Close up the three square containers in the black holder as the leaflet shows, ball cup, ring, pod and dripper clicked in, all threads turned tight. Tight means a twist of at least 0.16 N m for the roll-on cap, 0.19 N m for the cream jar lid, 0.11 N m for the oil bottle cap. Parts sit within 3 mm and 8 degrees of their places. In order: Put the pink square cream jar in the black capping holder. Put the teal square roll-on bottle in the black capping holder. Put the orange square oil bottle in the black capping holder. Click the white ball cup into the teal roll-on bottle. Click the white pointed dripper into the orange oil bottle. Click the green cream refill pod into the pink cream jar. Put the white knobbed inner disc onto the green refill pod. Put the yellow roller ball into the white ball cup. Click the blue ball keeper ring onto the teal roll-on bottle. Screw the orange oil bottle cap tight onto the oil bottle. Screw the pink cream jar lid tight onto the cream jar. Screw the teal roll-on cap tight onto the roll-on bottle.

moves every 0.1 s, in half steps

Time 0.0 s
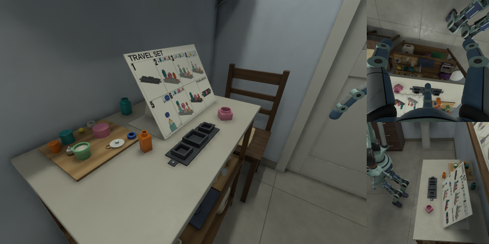C531 R602543320500600499420500440142t500418647i571541647m429541647e579442246

hold
B501499500
B505495502
B511489504
B517484506
B522479507
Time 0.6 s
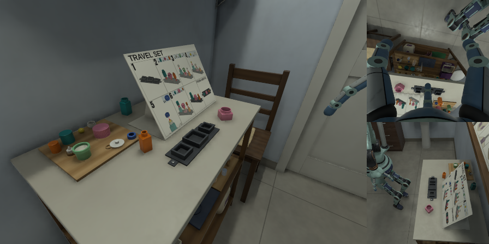C531 R602543326500600500421500439142t500418647i571541647m429541647e580441252

B526475508
B530472509
B534469511
B536467512
B537465512
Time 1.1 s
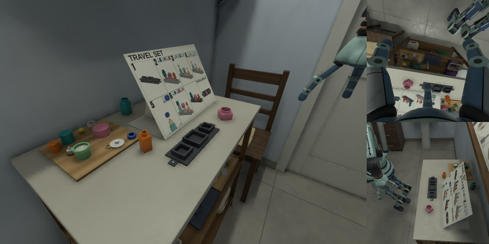C531 R600543350500600499423500436142t500418647i571541647m429541647e581441274

B538464512
B539464513
B538464513
B536466512
B534468511
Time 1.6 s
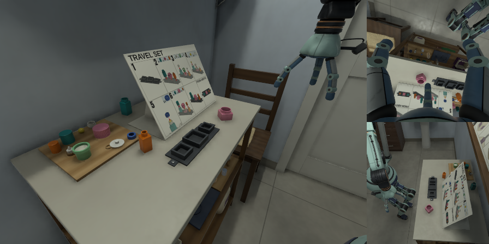C531 R597543379500600499426500433142t500418647i571541647m429541647e582441303

B530472510
B527475509
B523478507
B517483505
B512488504
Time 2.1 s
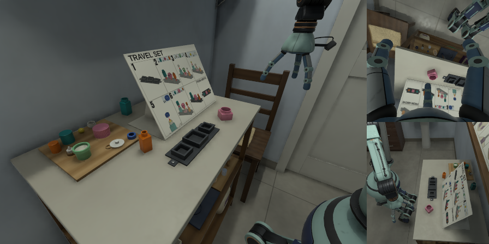C531 R594544399500600499428499430142t500418647i571541647m429541647e581442322

B507493503
hold
hold
hold
hold
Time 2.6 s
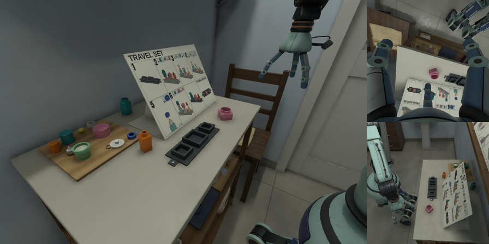C531 R594543401500600499428500430142t500418647i571541647m429541647e581442324

hold
R500498500
R500488500e500490500
R500476500e502476501
R499462502e503462499
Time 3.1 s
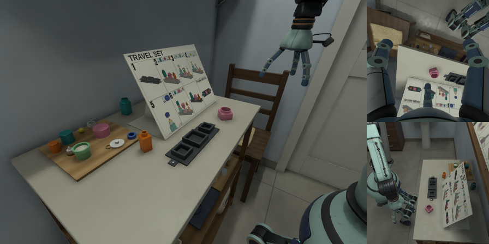C531 R594541401500600499428500430142t500418647i571541647m429541647e581439324

R499452502e502456496
R499444502e501454494
R499450502e502456496
R500458500e502458501
R500462500e502458501
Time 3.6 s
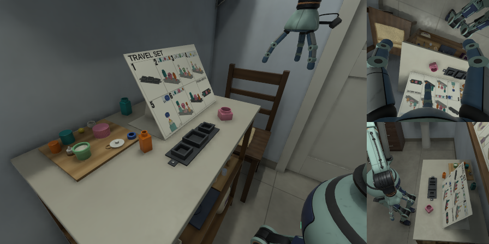C531 R593527401500600500428500430142t500418647i571541647m429541647e582427323

R499460502e502456501
R499460502502500501500e502454501
R497458501e504452502
R498460499e503452504
R500460500e504450505
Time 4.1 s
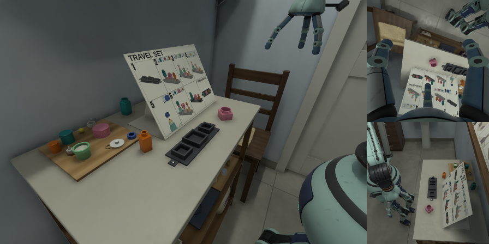C531 R593517401499600500428500430142t500418647i571541647m429541647e582415323

R502466501e504452509
R501480498498500499500e507456513
R502492496
R501502498498500499500
hold
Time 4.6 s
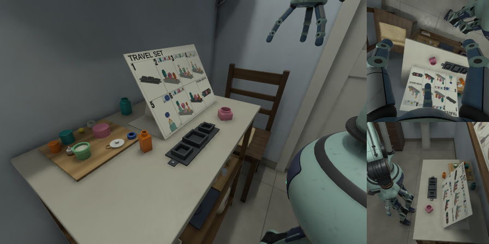C531 R593512401500600499428499430142t500418647i571541647m429541647e583406326

R505494496
hold
Rt500503500i497498500m503498500
R486510504500504500500t500512500i490494500m510494500
R477526501500508500500i490494500m510494500
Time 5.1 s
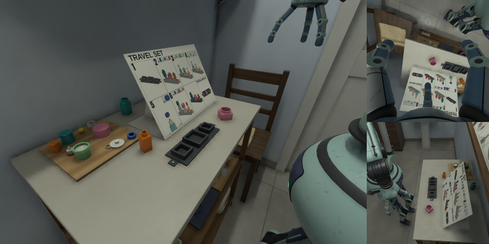C531 R593512401500600499428499431137t500423647i566538647m434538647e583406326

R460548503500514500500t500510499i491495499m509495499
R442566507500520500500t500506500i491495500m509495500
R433574509500524500500t500505500i490495500m510495500
R432576508502526501500t500505500i490494500m510494500
R430578507502524501500t500507500i490494500m510494500
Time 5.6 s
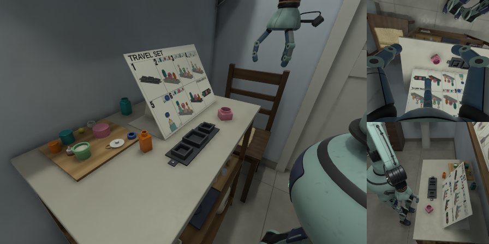C531 R578530402501600499416500446105t500436647i550529647m450529647e579411336

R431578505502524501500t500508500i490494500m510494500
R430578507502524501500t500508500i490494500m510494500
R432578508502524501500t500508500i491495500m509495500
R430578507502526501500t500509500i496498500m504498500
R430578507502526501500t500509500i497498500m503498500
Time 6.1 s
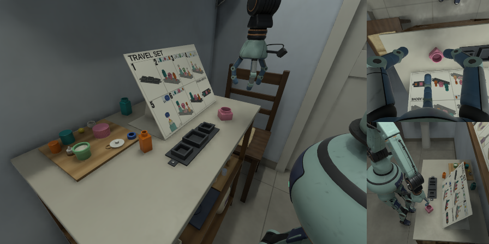C531 R559551403501600499406501467076t500449647i537522647m463522647e569420351

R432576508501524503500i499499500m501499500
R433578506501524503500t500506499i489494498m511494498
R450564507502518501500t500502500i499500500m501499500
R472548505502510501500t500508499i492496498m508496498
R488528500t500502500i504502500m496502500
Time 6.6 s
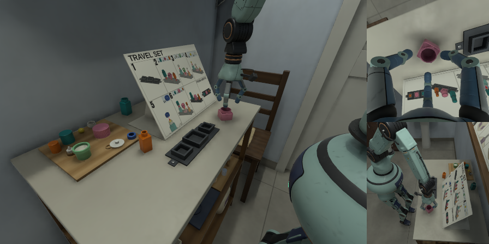C531 R544570405501600499401501484061t500458646i532519646m468518646e559432362

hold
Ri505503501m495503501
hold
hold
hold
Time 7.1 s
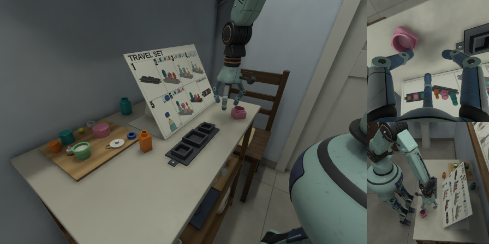C531 R544571405500600500401500484066t500459646i535521646m465520646e559433362

hold
hold
R516500504500502500500
R536500506500504500500
R559500510500506500500
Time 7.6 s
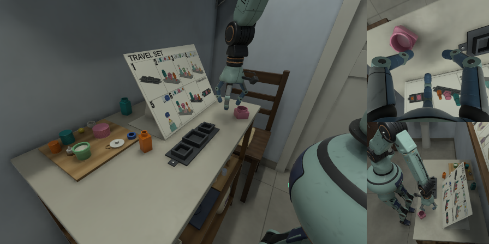C531 R548571405500600500401500486066t500459646i535521647m465520647e561433363

R574500511500508500500
R566502509500508500500
R544502506
R523500504
hold
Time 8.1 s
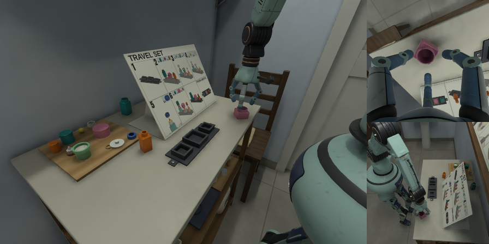C531 R562571408500600500400500491066t500459646i535521647m465520647e568432365

R502500501
R500500500500502500500
hold
hold
R502516501
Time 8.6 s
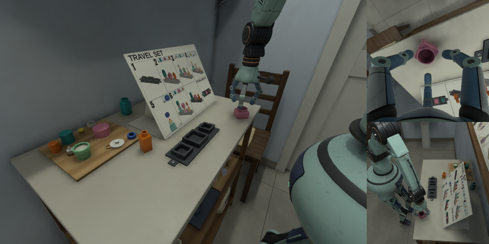C531 R562571408500600500400500491066t500459646i535521647m465520647e568432365

R504534502500502500500
R502542501
R500538500
R500522500
hold
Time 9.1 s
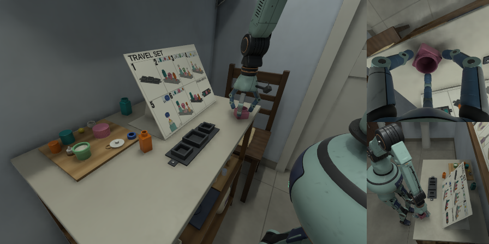C531 R562580408500600499400500492066t500459646i535521647m465520647e568438370

hold
Rt500504500i496497500m504498500
hold
Rt500504500i496497500m504498500
Rt500504500i496498500m504497500
Rt500504500i496498500m504497500
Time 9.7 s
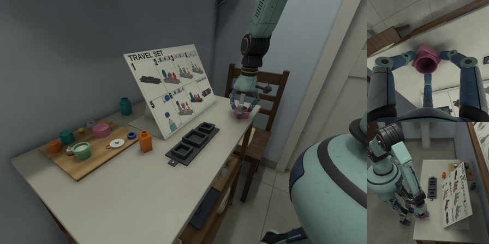C531 R562580408500600500400500492056t500464646i531518647m469518647e568438370

Rt500499500i499500500m501500500
Rt500503499i494497498m506497498
Rt500508498i489494496m511494496
R500498500t500512497i485492495m514492495
R498480499
R494462494500502500500t500510497
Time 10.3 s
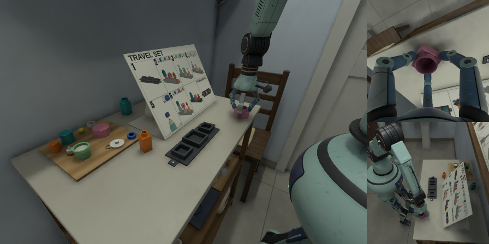C531 R562578408500600500400500492053t500466646i529517646m470517646e568437369

R474452477500510500500m514493496
R450452459500518500500i487492496
R432470444500524500500
R422488434500528500500
R420500433500530500500
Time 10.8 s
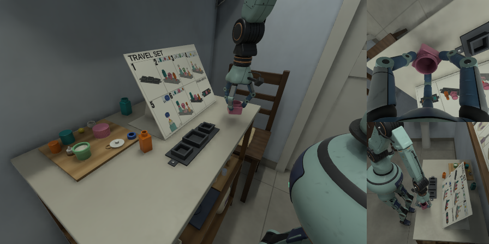C531 R550569398500600500400500507052t500466646i530516646m471517646e561428358

R420500433499530502500
R420500430497530501500
R420500430499530502500
R418500429499530502500
R420500433499530502500
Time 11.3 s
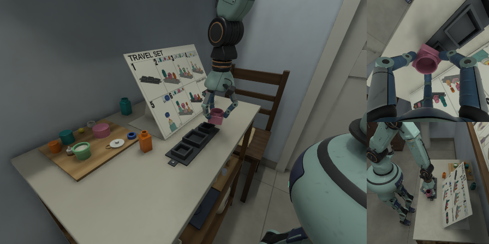C531 R527569377501600501407500537052t500466646i530516646m471517646e548426348

R420500433499530502500
R426500439499528502500
R444510453497520501500
R466518470497512501500
R485512490499506502500
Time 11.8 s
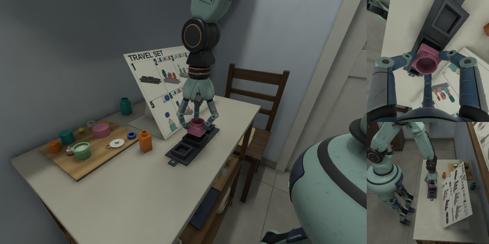C531 R510571363501600500417501556052t500466646i530516646m471517646e537428341

R496504498
R500500500499500502500i486493496
hold
hold
R502514501500498500500
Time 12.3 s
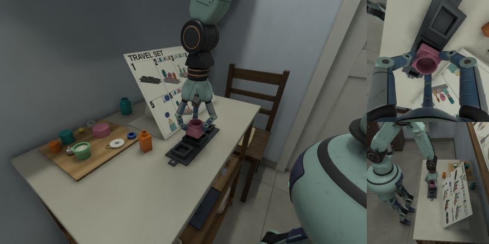C531 R510571362500600500418500557052t500466646i530517646m471517646e537428341

R503528499
R501532498500498500500
R500528500
R500518500
hold
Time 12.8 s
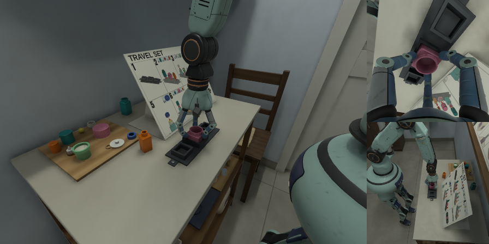C531 R510578362500600500417500556052t500466646i530517646m471517646e533433344

hold
Rt500507498i489495497m510495497
Rt500502499i496498499m504498499
Rt500499500i501500500m499500500
Rt500497500i503501500m497502500
Rt500497500i503502500
hold
Rm498501500
Rt500499500i501501500
R500498500
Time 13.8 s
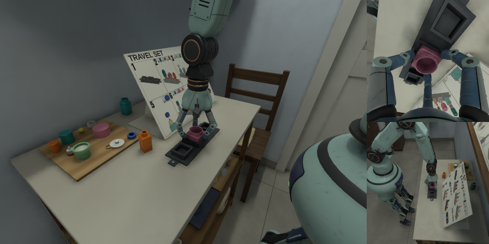C531 R510578362500600500417500556062t500461646i534519646m466519646e533433344

R500484500
R500470500
R500462500
R500464500
R500478500
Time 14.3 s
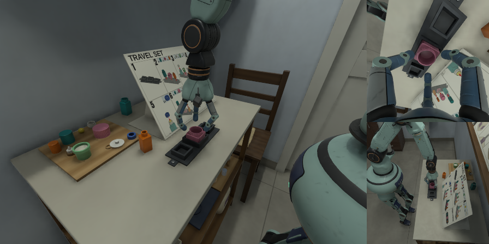C531 R510570362500600500417500556062t500461646i534519646m466519646e537428340

hold
hold
R487488495501498498500t500504500i496498500m504498500
R469476485502498496500
R444472473505496496500i496498500m504498500
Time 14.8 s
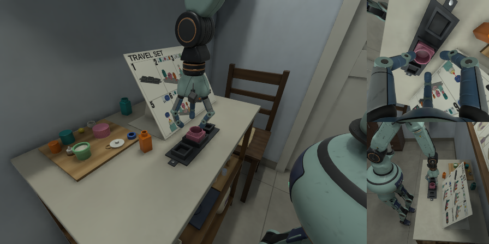C531 R506567360502600501416501555055t500464646i531518646m469518646e537426338

R419474464506494494500
R407476462506494494500t500505499i493496498m507496498
R402478462506494494500t500501501i498499500m502499500
R402480466506492494500t500505499i493496498m506496498
R402482475506492494500t500499501i503502501m497501501
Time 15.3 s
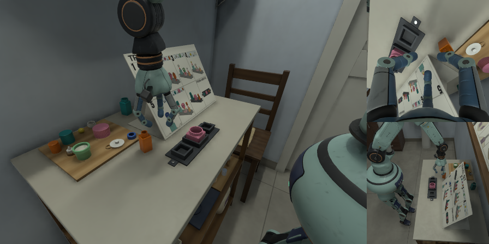C531 R483561351507600507413503550046t500468646i526515646m474515645e527429327

R399486492504492493500i503502501
R397492512504494493500
R405500535503496495500
R411504554502498496500
R421508568
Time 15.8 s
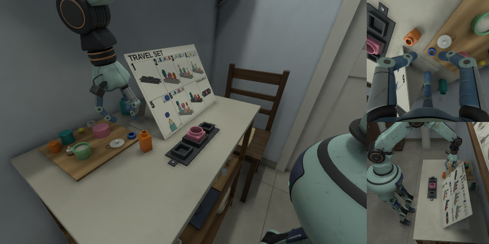C531 R455560358513599510411507546051t500467647i529517647m471516646e514443328

R430512578
R437514584
R443512590502498505500
R455508594501498510500
R465504597501498514500
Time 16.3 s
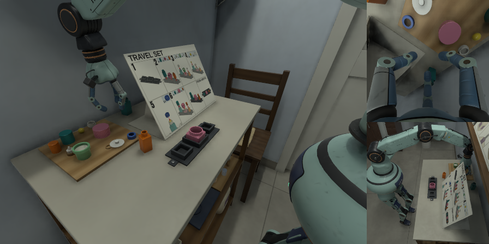C531 R439563381509599510411504545051t500467647i529517647m471516646e506466338

R475500603501496519500
R488494605502494522500
R497492604503494524500
R505494599504496525500
R506504572505496521500
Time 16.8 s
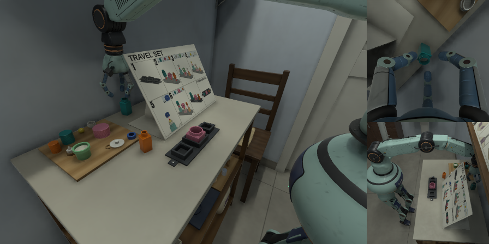C531 R437562408489599511410486541051t500467647i529517647m471516646e511476352

R506514547502498513500
R502512522502498505500
hold
hold
hold
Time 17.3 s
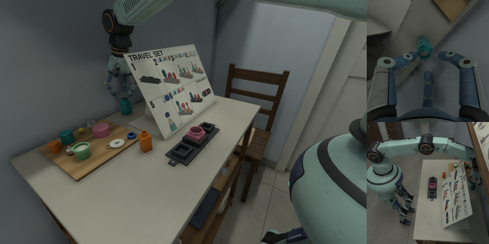C531 R437564412485598512410482540051t500467647i529517647m471516646e513477355

R501512498
R502526496
R502538496
R501542498
R500538500
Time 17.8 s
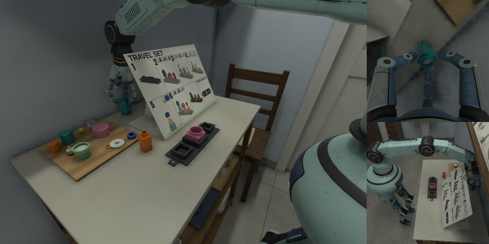C531 R437572411485598511410482540051t500467647i529517647m471516646e512480355

R499530502
R500518500
R500508500
hold
hold
Rt500505500i496497500m504498500
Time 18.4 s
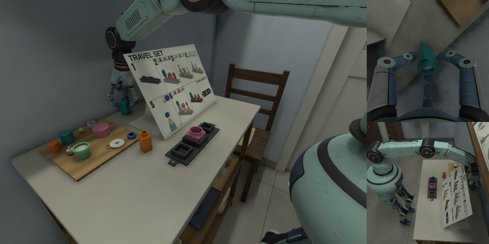C531 R437575412485598512410482540051t500467647i529517647m471516646e512484355

hold
Rt500505500i496497500m504498500
Rt500505500i496498500m504498500
Rt500505500i496498500m504498500
Rt500505500i495498500m504498500
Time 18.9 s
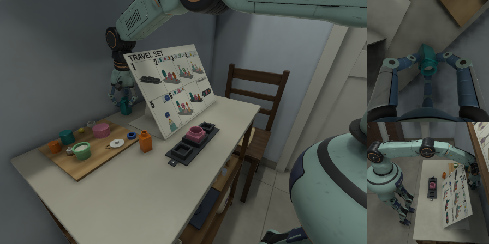C531 R437575412485598512410482540037t500475647i523513647m476513647e512484355

Rt500501500i499500500m501500500
Rt500505498i494496497m506497498
Rt500509496i489493495m511494495
Rt500511495i486492493m514492493
R500496500m513492494
R500476500
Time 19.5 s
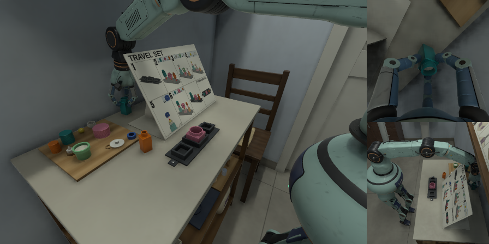C531 R437575412485598512410482540034t500477646i522512646m478512646e512483355

R499452497m513493495
R494424485500498500500
R484412471500494500500
R467426443500490500500
R453454419499488497500
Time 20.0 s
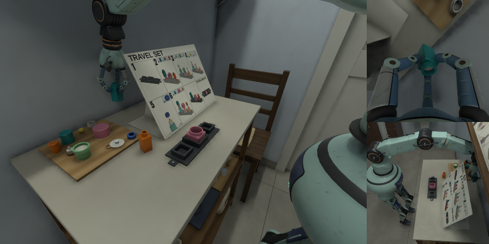C531 R434557405484598511409481536034t500477646i522512646m478512646e512470351

R447480406499486497500
R450494401498482499500
R467498395498476499500
R491498392497468496500
R530496405497460496500
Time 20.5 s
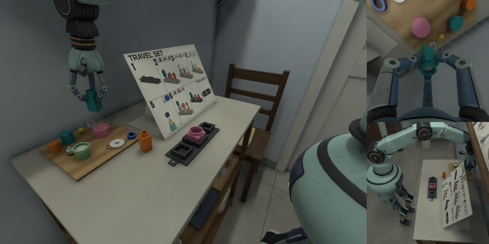C531 R425554375485599507402484513034t500477646i522512646m478512646e508462338

R566498422499456497500
R594496442499454497500
R605496455497454496500
R607498463496456498500
R610498467496456498500
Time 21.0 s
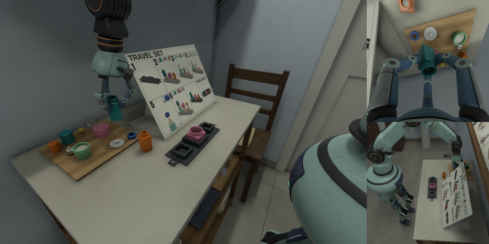C531 R448554361484599500404485475034t500477646i522512646m478512646e521438332

R611498465498456499500
R606498465498456499500
R609498464498456499500
R606498465498456499500
R608500466497456501500
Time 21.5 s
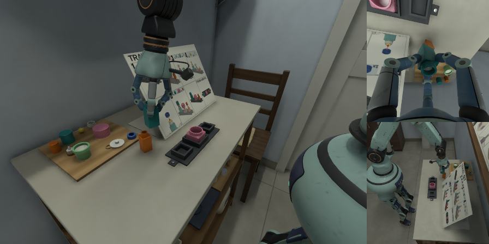C531 R481553351485599492425484435034t500477646i522512646m478512646e536423330

R606506465497456501500
R590530470499462502500
R573554476499470502500
R539560487497482501500
R515554497
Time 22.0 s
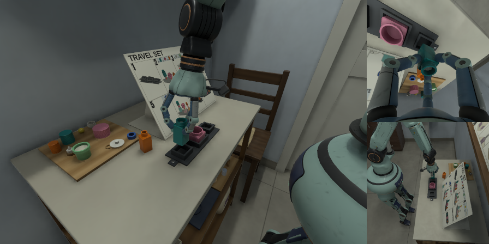C531 R499564345486598487445481418034t500477646i522512646m478512646e540422332

R503532499
hold
R500500500m514494494
hold
hold
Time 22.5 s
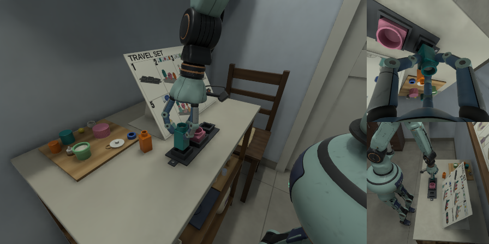C531 R500566345486598487445481418033t500477646i522512646m478513646e537424334

R501508503502498501500
R504516505502496501500
R504520502
R502522501
R500524500i486494494
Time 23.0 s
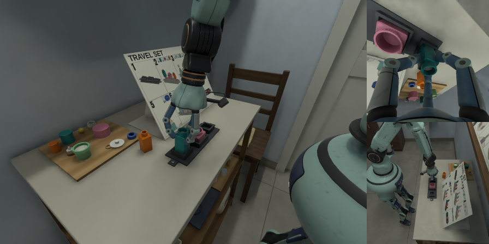C531 R500571345486598487447481417033t500477646i522512646m478513646e535427337

R499520502
R500512500
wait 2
Rt500507498i489495496m510495496
Rt500502499i496498499m504498499
Rt500499500i501500500m499500500
